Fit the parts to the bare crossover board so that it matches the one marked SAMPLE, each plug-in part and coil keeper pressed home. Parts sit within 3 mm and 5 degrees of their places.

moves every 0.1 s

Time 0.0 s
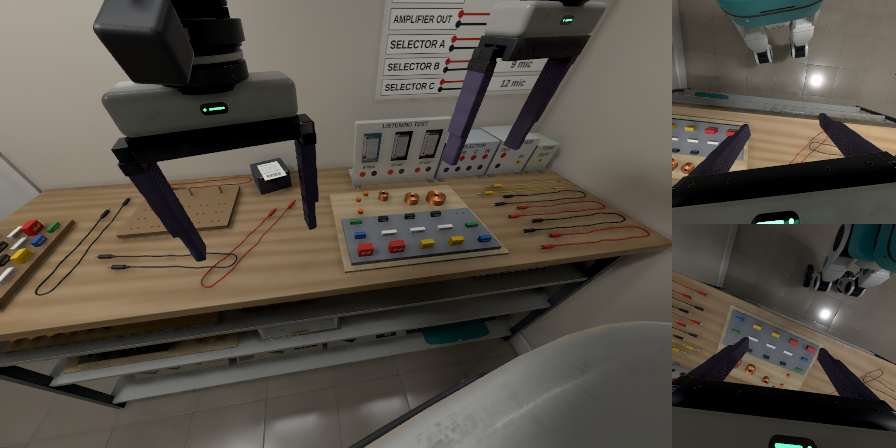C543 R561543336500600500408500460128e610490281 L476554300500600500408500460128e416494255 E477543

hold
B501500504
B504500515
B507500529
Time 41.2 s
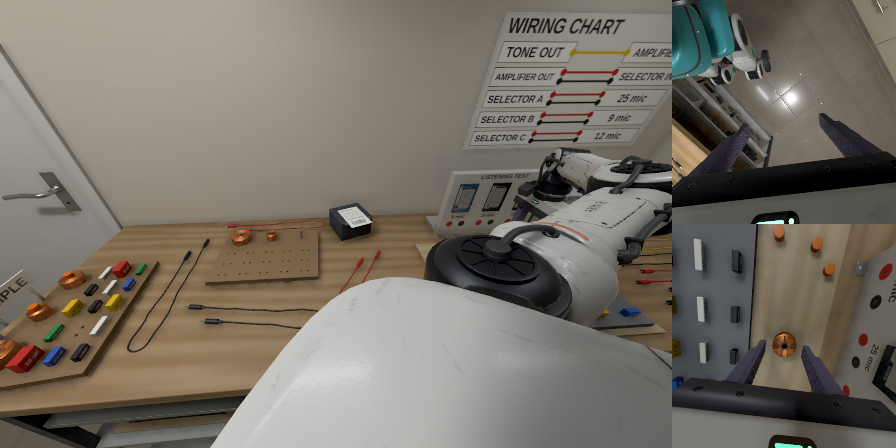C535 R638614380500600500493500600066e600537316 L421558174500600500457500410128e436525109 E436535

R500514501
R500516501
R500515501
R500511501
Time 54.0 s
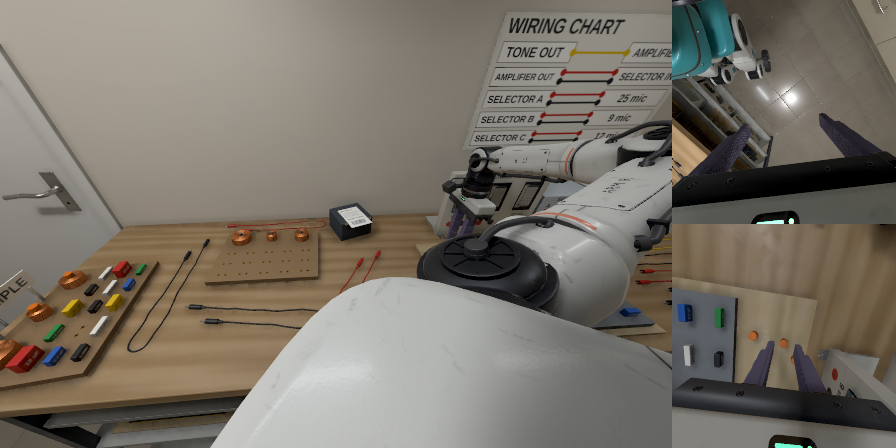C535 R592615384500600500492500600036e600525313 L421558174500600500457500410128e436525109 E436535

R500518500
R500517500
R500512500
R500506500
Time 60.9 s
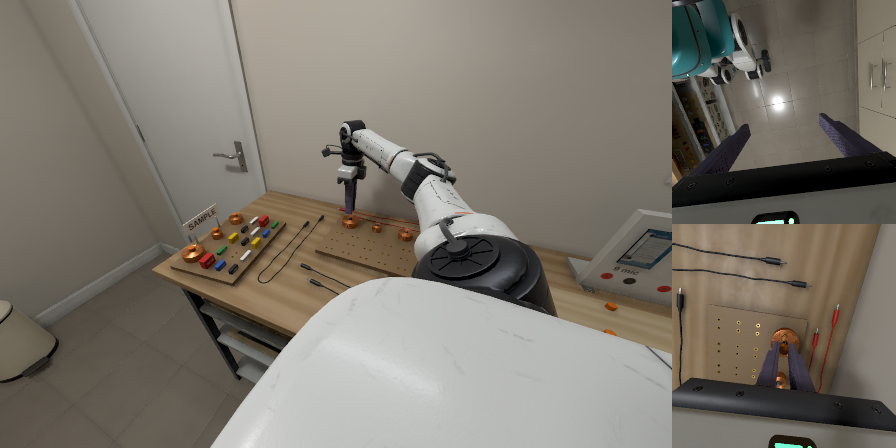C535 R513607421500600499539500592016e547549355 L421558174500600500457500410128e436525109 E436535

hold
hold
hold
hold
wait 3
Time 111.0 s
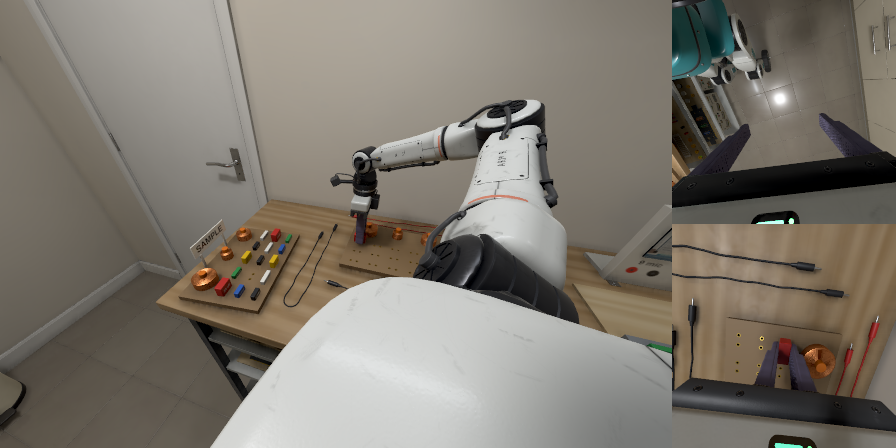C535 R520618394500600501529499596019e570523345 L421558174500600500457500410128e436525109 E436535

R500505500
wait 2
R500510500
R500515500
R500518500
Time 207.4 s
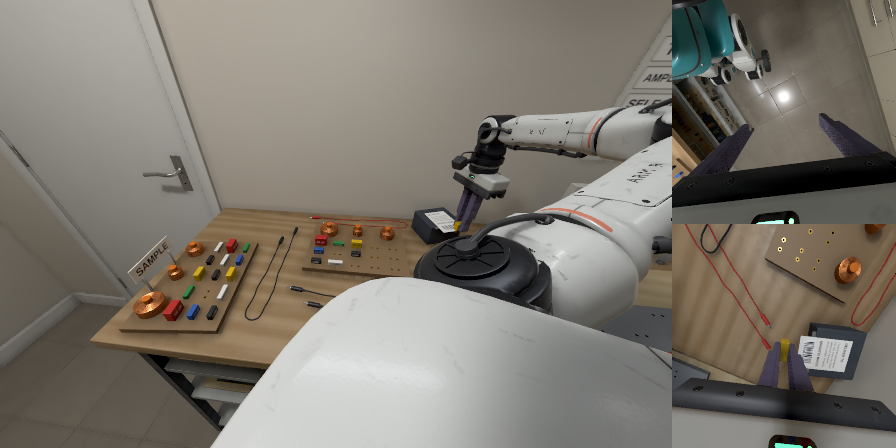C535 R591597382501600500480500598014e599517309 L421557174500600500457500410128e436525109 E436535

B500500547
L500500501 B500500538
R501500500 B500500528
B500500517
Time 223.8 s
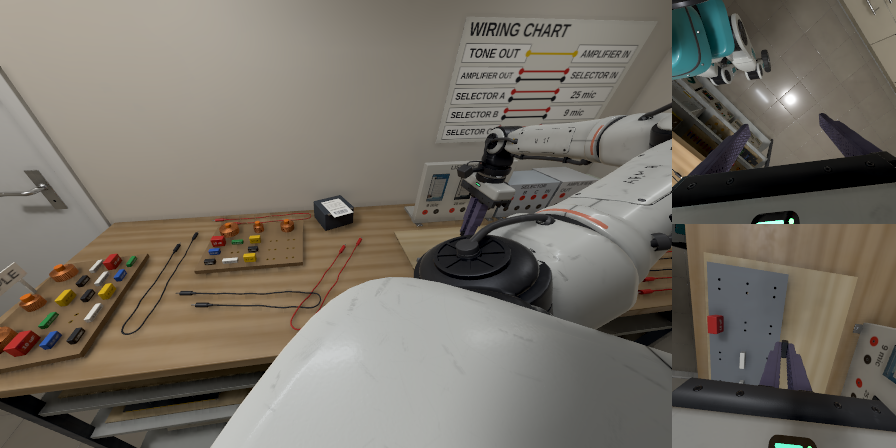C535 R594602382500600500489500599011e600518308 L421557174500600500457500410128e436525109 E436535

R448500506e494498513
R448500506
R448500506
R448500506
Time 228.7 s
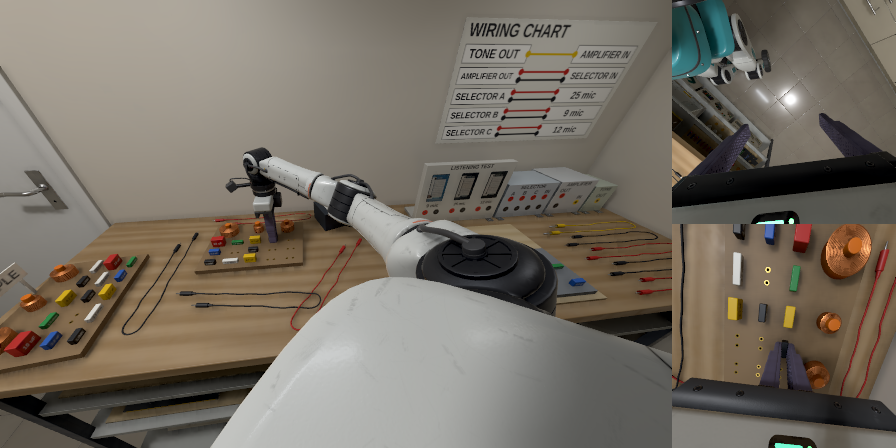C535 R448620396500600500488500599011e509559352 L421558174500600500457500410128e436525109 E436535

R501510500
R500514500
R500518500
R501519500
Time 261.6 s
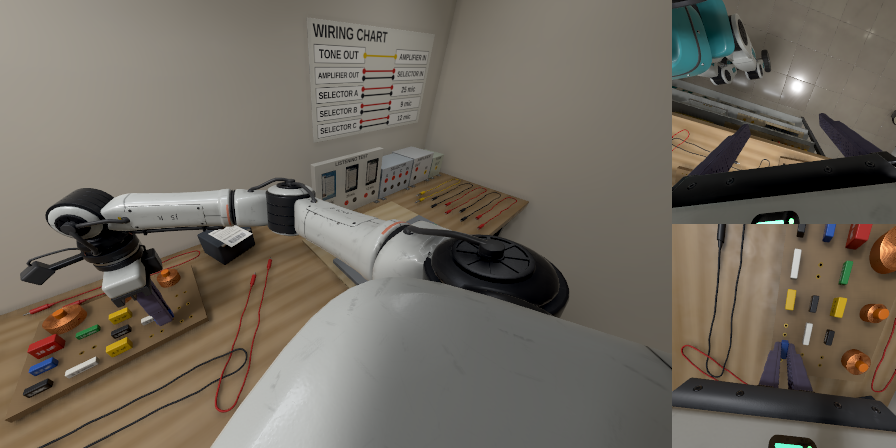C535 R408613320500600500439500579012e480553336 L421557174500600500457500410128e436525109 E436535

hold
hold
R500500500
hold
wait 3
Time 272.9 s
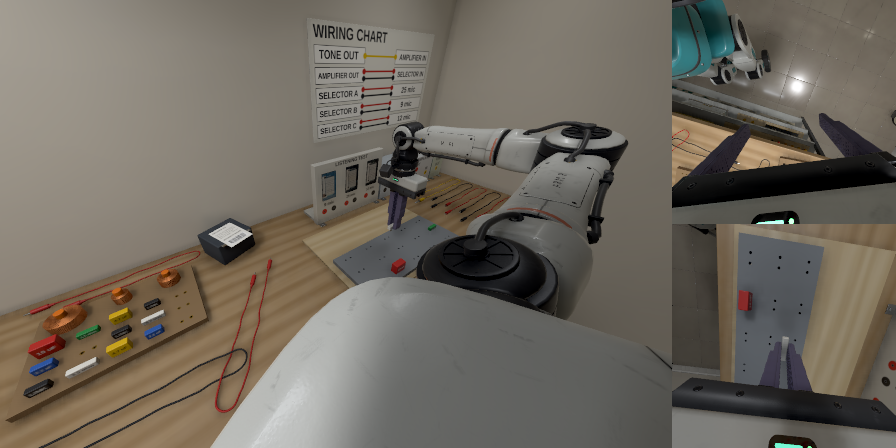C535 R543603392501600500440500580011e588529332 L421558174500600500457500410128e436525109 E436535

R449501484
R449501484
R450500484500499501500
R450500484
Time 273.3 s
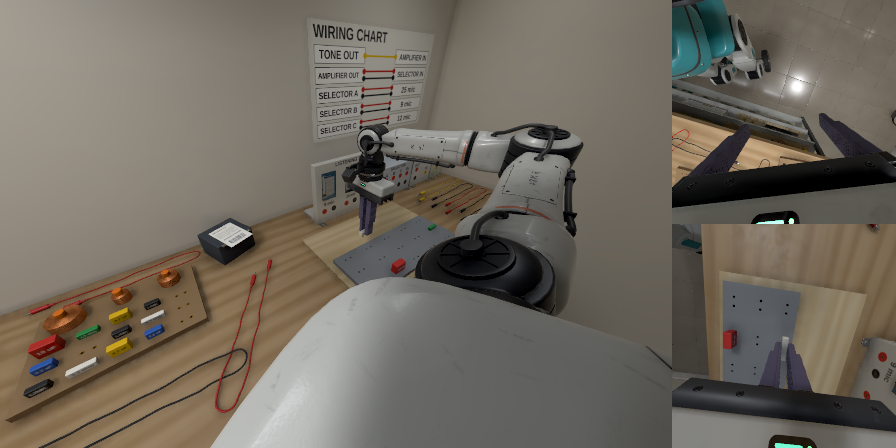C535 R520603384501600500439500580011e580532339 L421558174500600500457500410128e436525109 E436535

R450500484
R449500484
R449500484
R450500483
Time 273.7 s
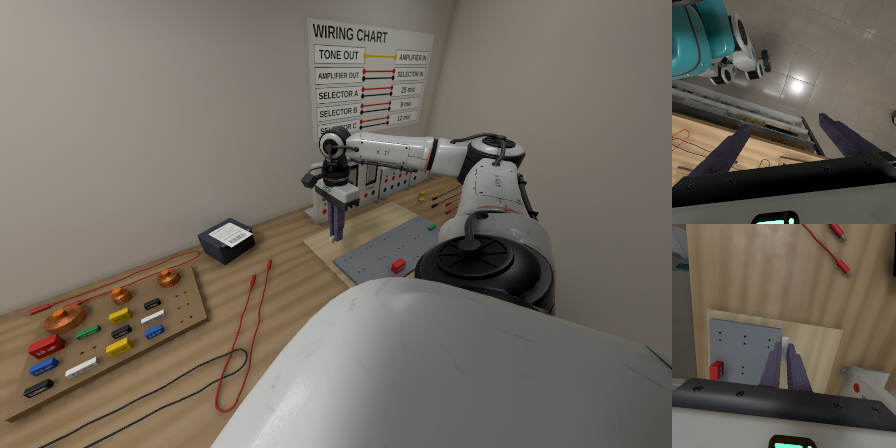C535 R498603377500600500439500579011e567538348 L421558174500600500457500410128e436525109 E436535

R450500483
R450500484
R450500485e456514513
R450500484
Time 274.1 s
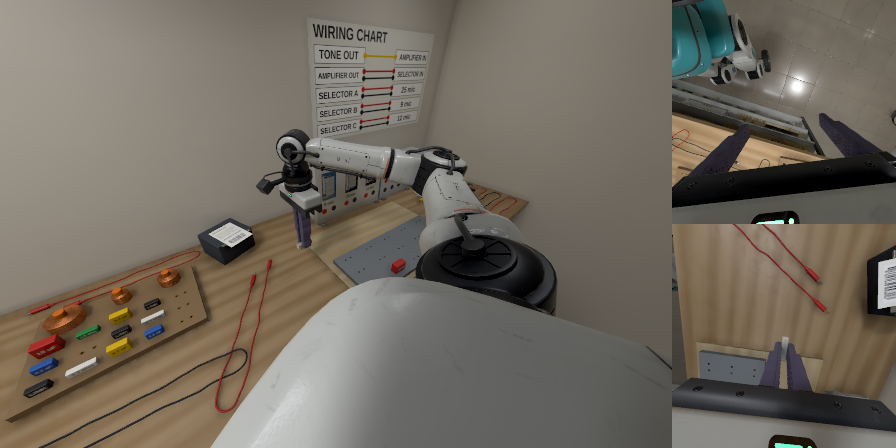C535 R476603369501600500439500579011e549546355 L421558174500600500457500410128e436525109 E436535

R449499484
R450500484
R450500484
R450500483
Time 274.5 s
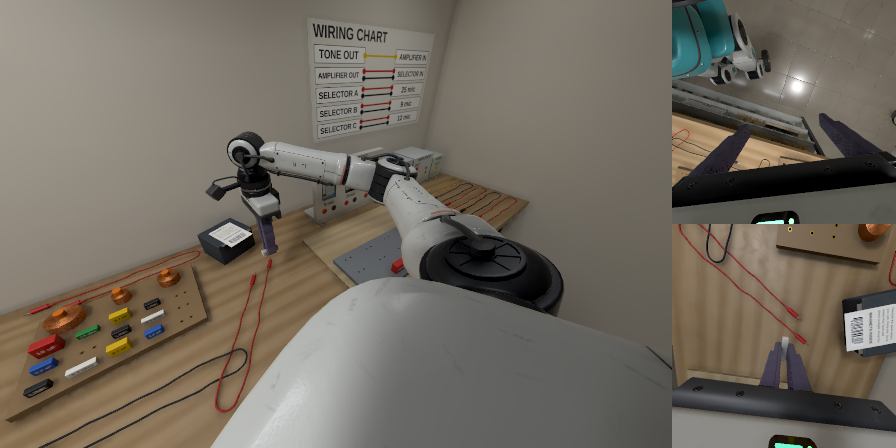C535 R453602362501600500439500579011e527550356 L421557174500600500457500410128e436525109 E436535

R450501483
R449500484
R449500484
R450501484
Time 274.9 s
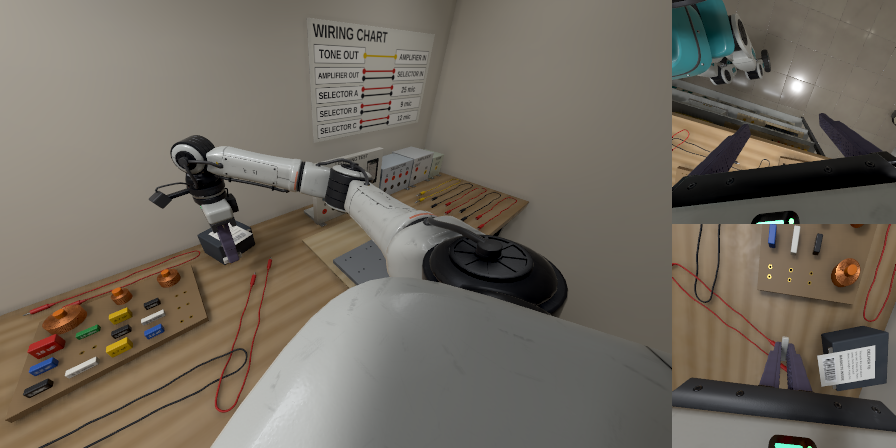C535 R431603354501600500439501579011e504551351 L421557174500600500457500410128e436525109 E436535

R451506484
R453511485
R462516489
R473520492
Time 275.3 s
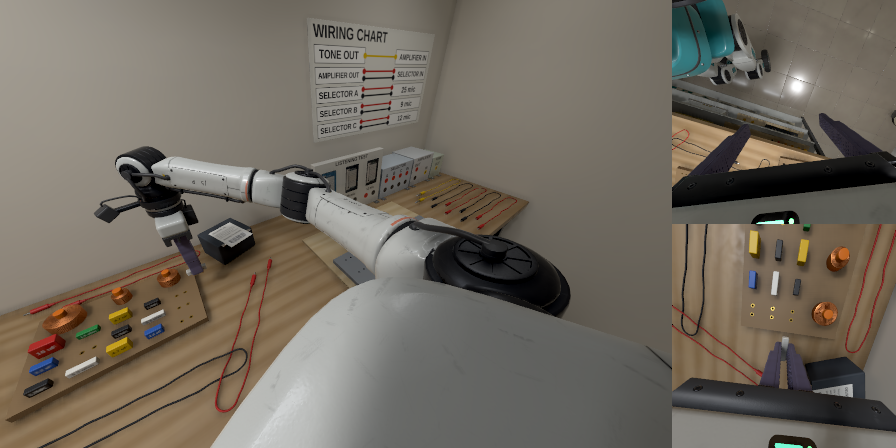C535 R412607348501600500439501579011e485550341 L421558174500600500457500410128e436525109 E436535

R485519496
R494515499
R498509500
R500505500
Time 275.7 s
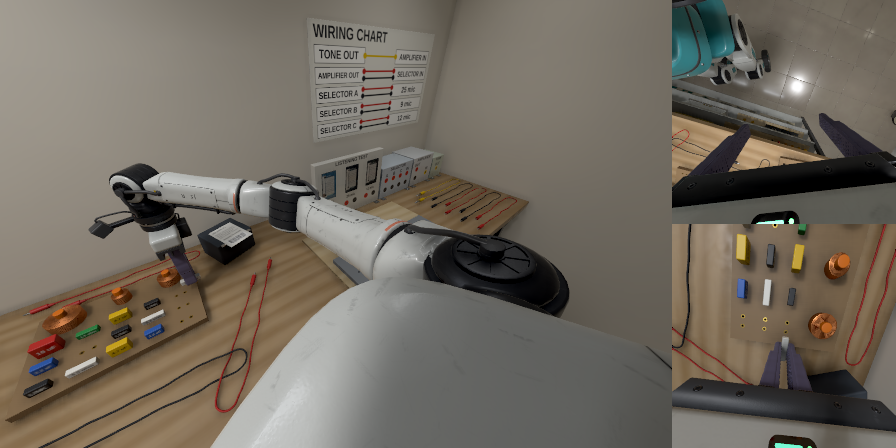C535 R407614347500600500439500579011e482552337 L421557174500600500457500410128e436525109 E436535

hold
hold
hold
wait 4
R490501492
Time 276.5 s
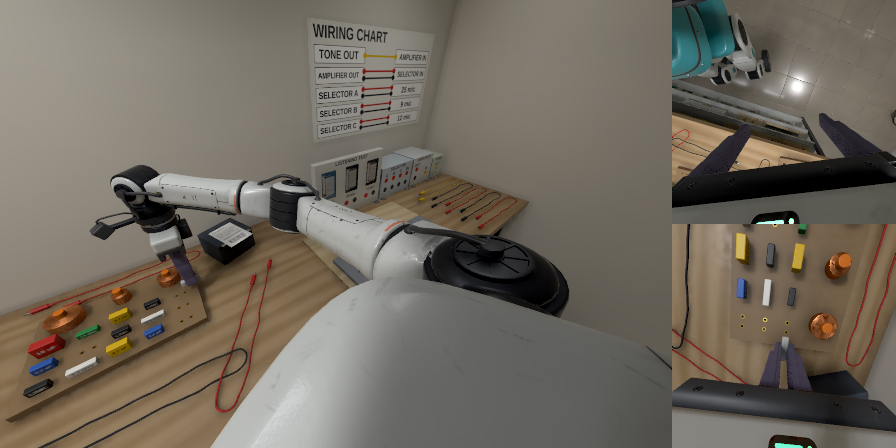C535 R407614347500600500439500579011e482553338 L421558174500600500457500410128e436525109 E436535

R481503485
R483504487
R490503494
R496504498
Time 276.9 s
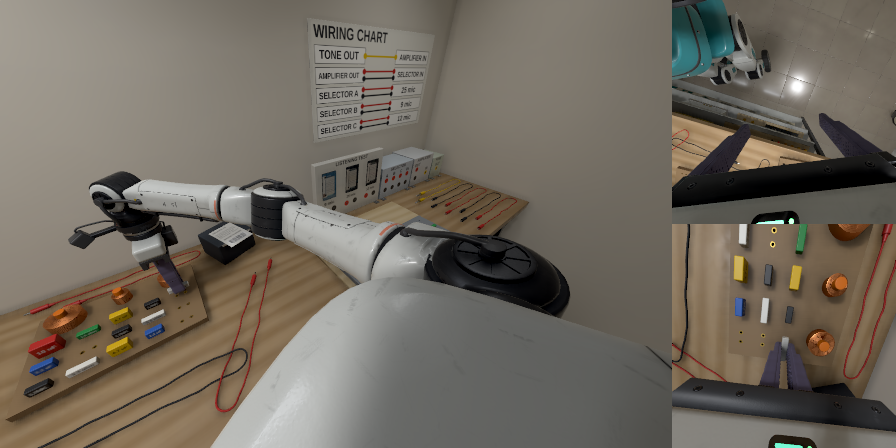C535 R401615342500600500439500579011e475552331 L421558174500600500457500410128e436525109 E436535

R499505500
R500505500
R500505500
R500506500
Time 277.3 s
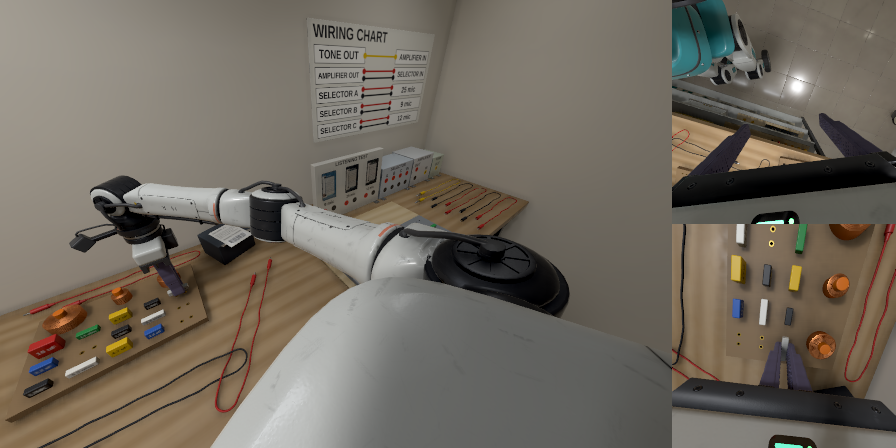C535 R401618342500600500439500579011e475553331 L421558174500600500457500410128e436525109 E436535

R500506500
R500506500
hold
hold
R500510500
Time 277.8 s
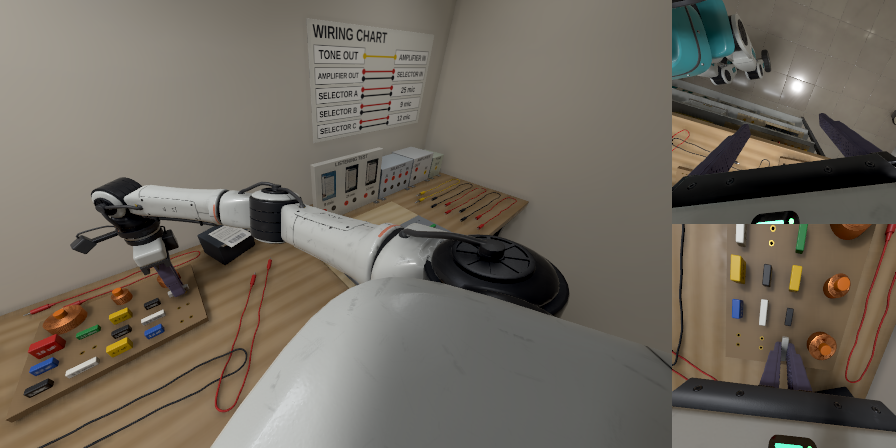C535 R400618342500600500439500579011e475553331 L421558174500600500457500410128e436525109 E436535

R500515500
R501518501
R501522501
R501522501
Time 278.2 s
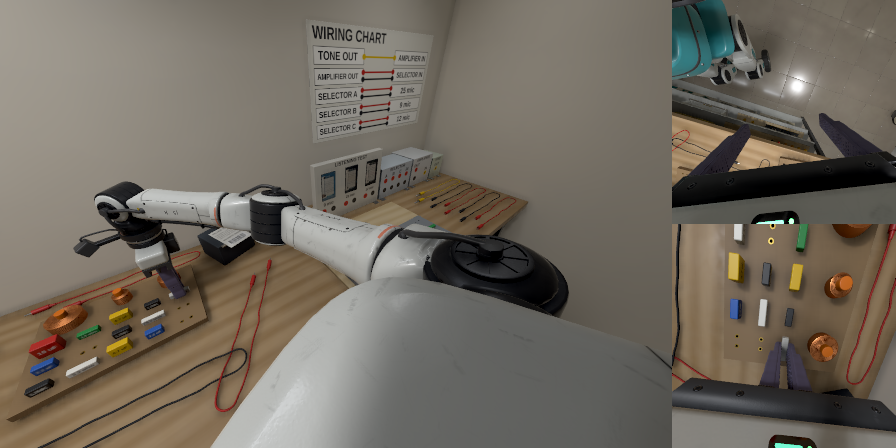C535 R400620342499600501439499579011e474554331 L421558174500600500457500410128e435525110 E436535

hold
hold
R501509500
R501500500
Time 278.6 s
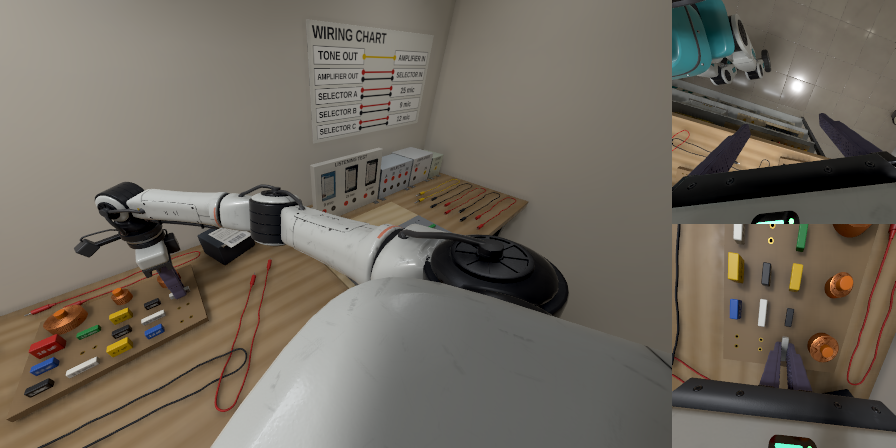C535 R400620342499600500439499579011e475554331 L421558174500600500457500410128e435525109 E436535

R501499500
R501498500
hold
hold
R500498500500500500510
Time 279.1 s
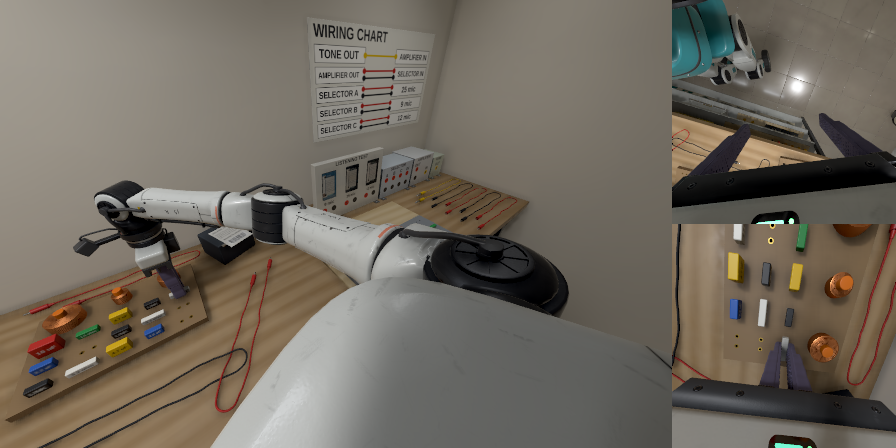C535 R401620341500600500439500579011e476554331 L421557174500600500457500410128e436525109 E436535

hold
hold
hold
hold
hold
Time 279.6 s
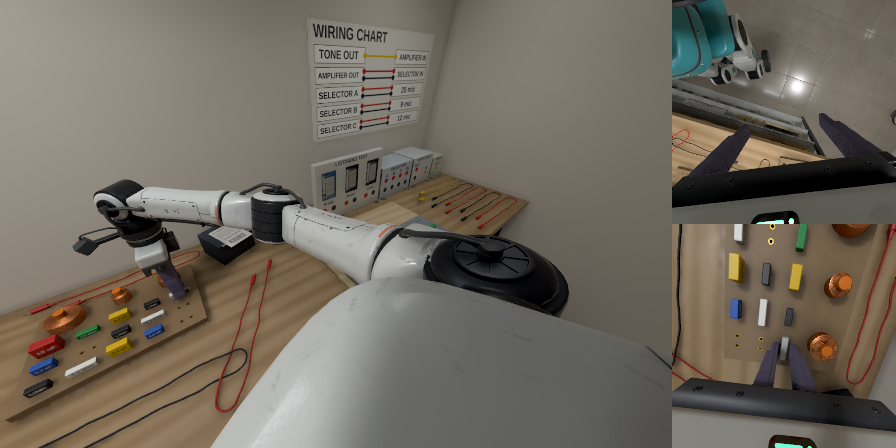C535 R401619342500600500439500579021e475554331 L421557174500600500457500410128e436525109 E436535

hold
R500494500
R502486500
R509477501
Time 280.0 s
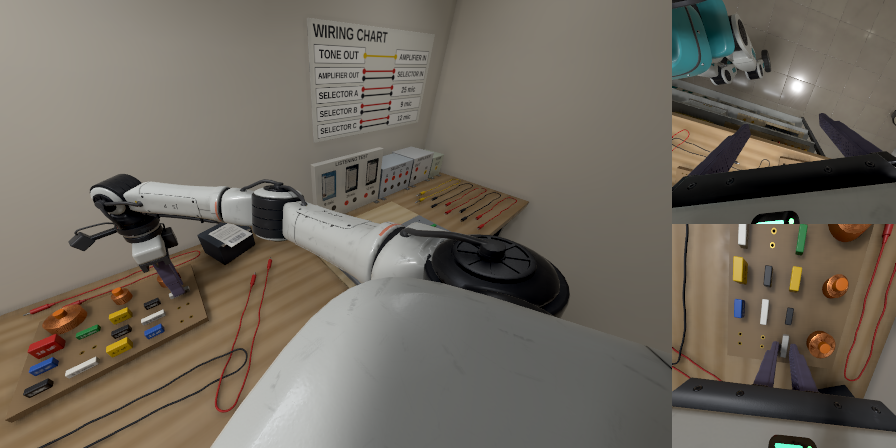C535 R402615341500600500439500579021e476553332 L421558174500600500457500410128e436525109 E436535

R518473503500500500513
R533477505
R546485507
R553493508
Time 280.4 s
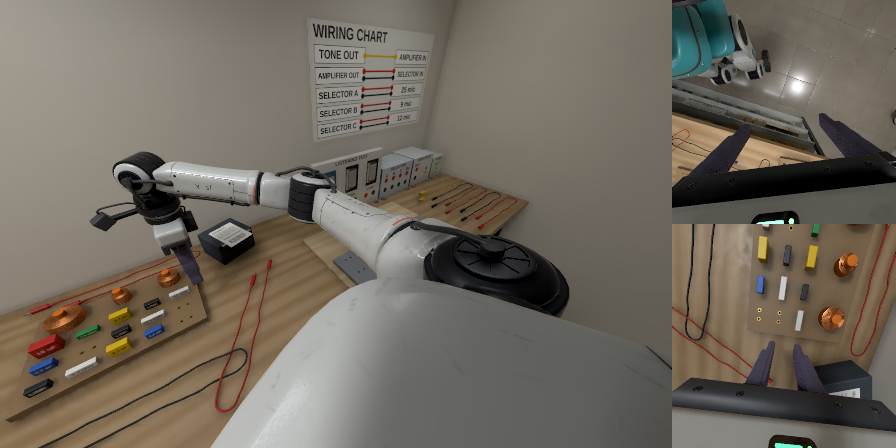C535 R417606344499600501439499579034e489551344 L421558174500600500457500410128e436525109 E436535

R554498507499500499500
R555501507
R555500507
R555501508
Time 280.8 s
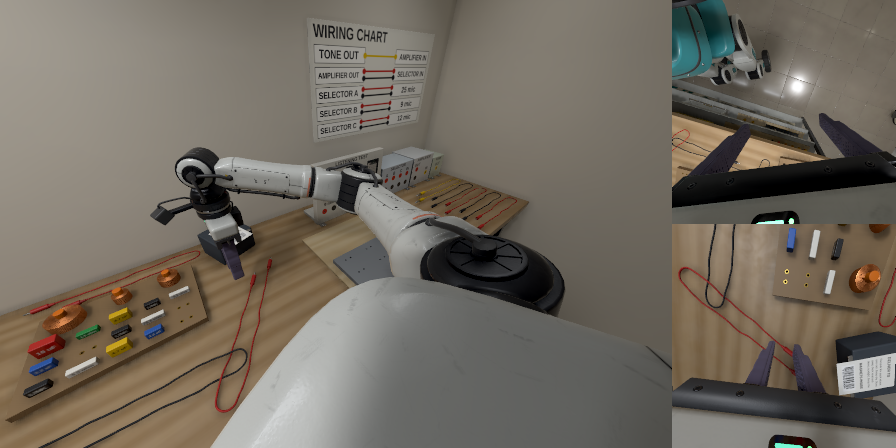C535 R441606348499600501439499579034e512553354 L421558174500600500457500410128e436525109 E436535

R554501508
R554501507
R554501507
R554500508
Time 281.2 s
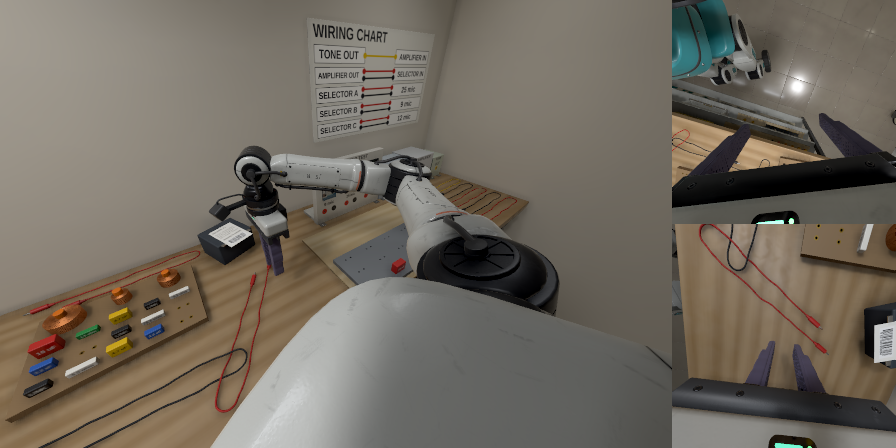C535 R465606351499600501439499579034e537550356 L421558174500600500457500410128e436525109 E436535

R554500508
R554500508
R554500508
R554500507
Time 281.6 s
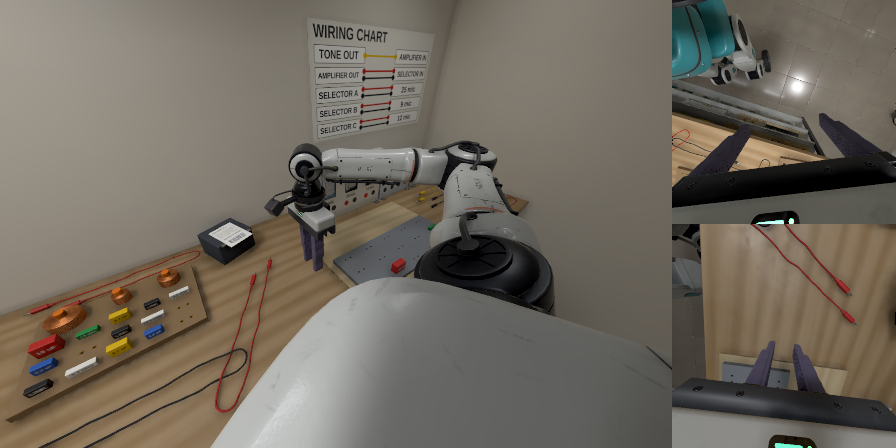C535 R489606355499600500439499579034e562541351 L421558174500600500457500410128e436525109 E436535

R554500507
R554500508
R554501508e541479466
R553500508e537483464
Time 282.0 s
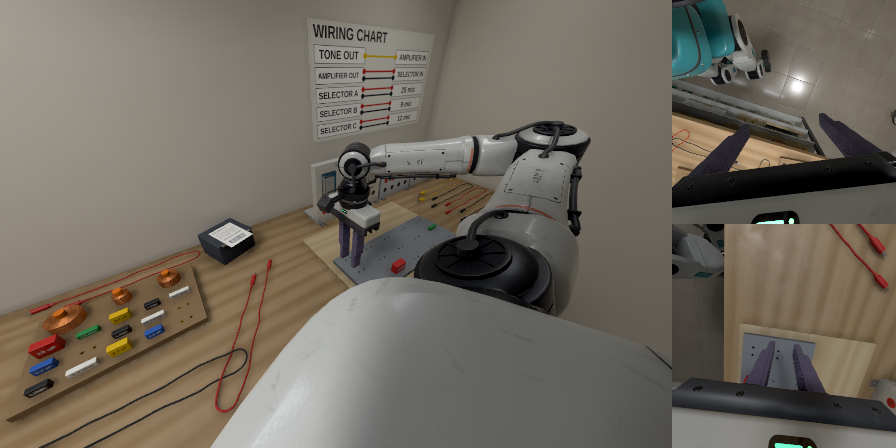C535 R513606358499600500439500579034e582530338 L421558174500600500457500410128e436525109 E436535

R553500508e532485463
R554501508e528488463
R552502507
R545504506
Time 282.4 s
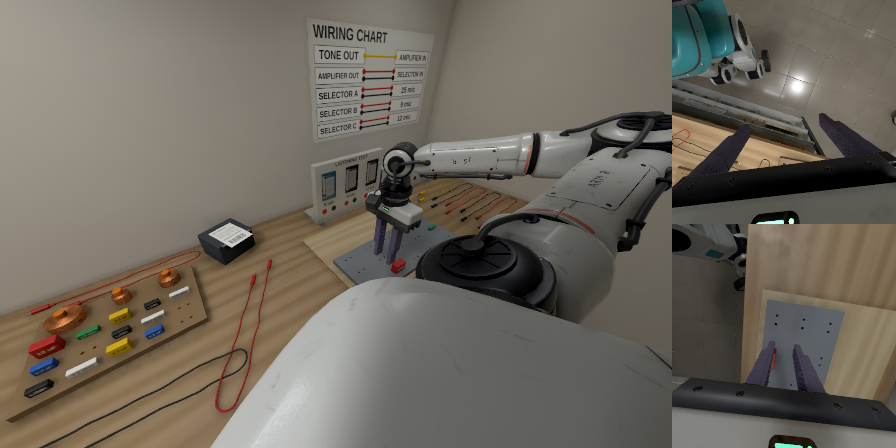C535 R536607362499600500439500579034e595524321 L421558174500600500457500410128e436525109 E436535

R535506505
R523508504
R513508502
R506506501
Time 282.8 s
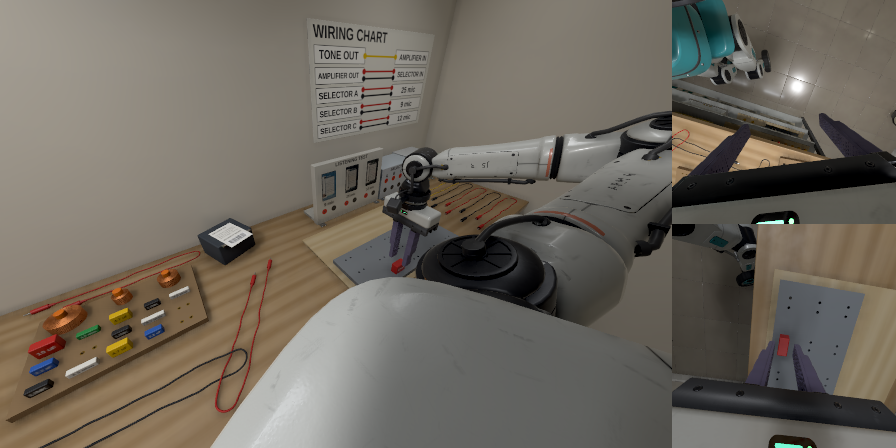C535 R545610363499600500439500579034e599523314 L421558174500600500457500410128e436525109 E436535

R502504501
hold
hold
R500500500
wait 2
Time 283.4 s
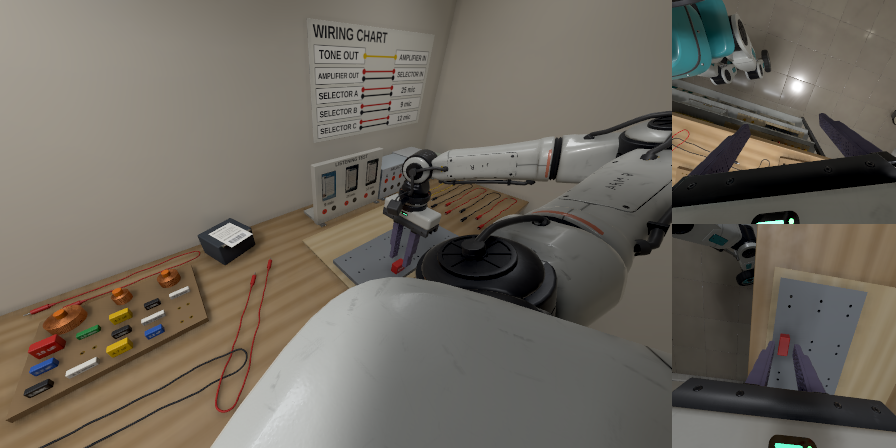C535 R545611363500600500439500579034e599523315 L421558174500600500457500410128e436525109 E436535

R500507500
R500514500
R500517500
R501516500
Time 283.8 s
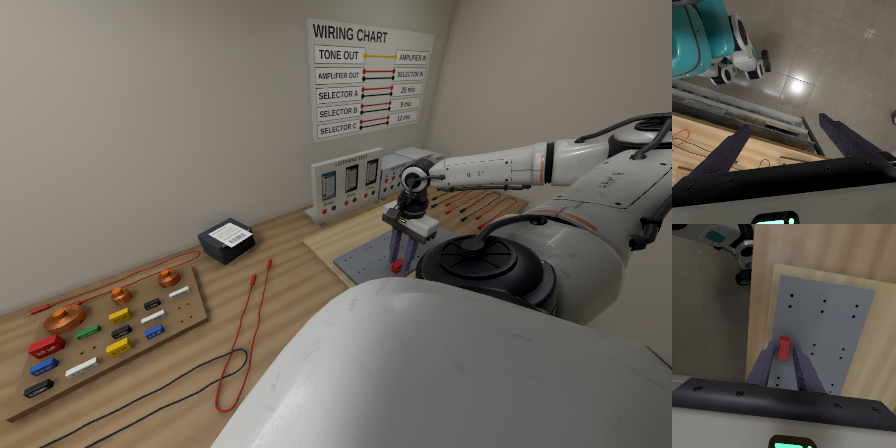C535 R545617363500600500439500579034e598523316 L421558174500600500457500410128e436525109 E436535

R501511500
R500506500
R500503500
R500501500e501504500
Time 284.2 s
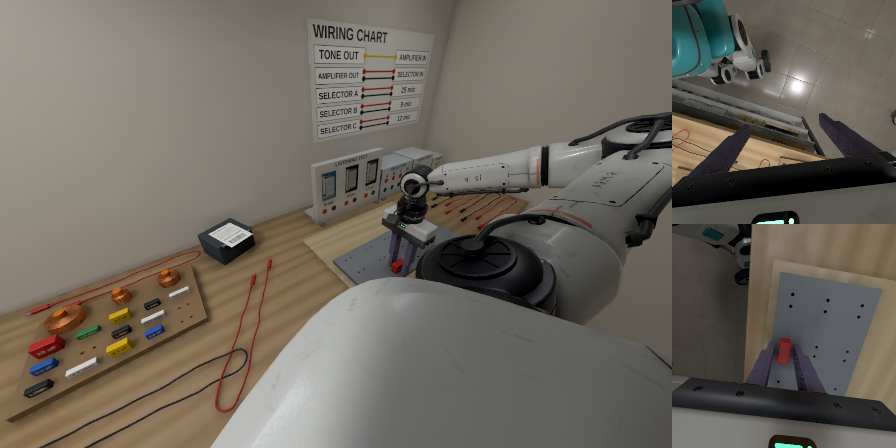C535 R545620363500600500439500579034e597524317 L421558174500600500457500410128e436525109 E436535

hold
R500500500500501500466
hold
R500500500500500500500
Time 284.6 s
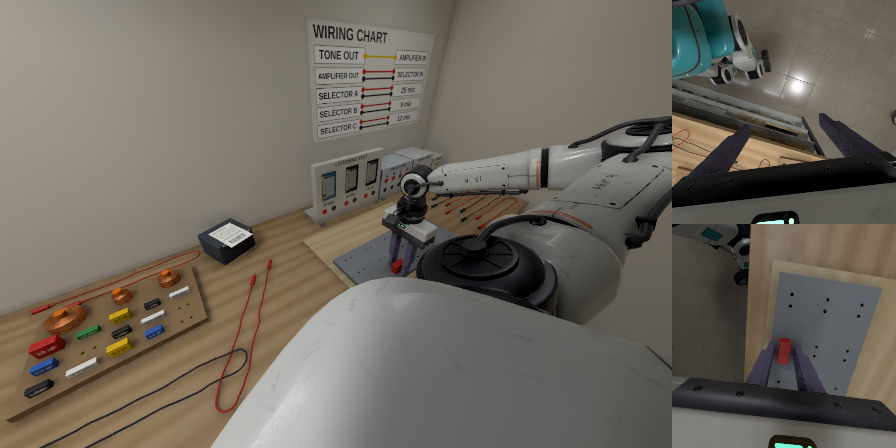C535 R545620363500600500440500580025e598525317 L421558174500600500457500410128e436525109 E436535

hold
hold
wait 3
R500493500
R499485500
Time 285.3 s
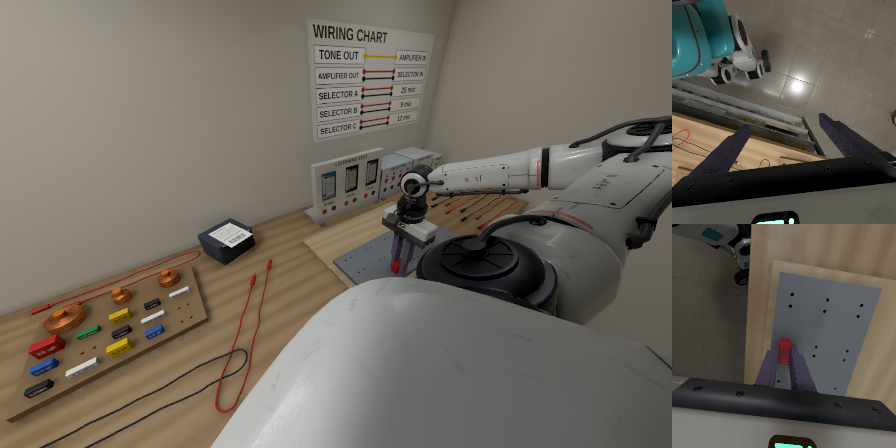C535 R545618363500600500440500580019e598524316 L421558174500600500457500410128e436525109 E436535

R495475499
R487469497
R473472495
R460478492e487503522
